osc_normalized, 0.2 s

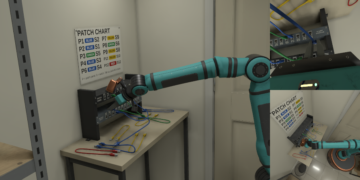R 795 347 177, 79 7 -61, -9 100 -1, 13. Camera -175 1374 599, 60 -76 -23, -79 -61 -6

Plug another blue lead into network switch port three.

[0.038, -0.182, -0.168, 0.000, 0.000, 0.000, 1.00]
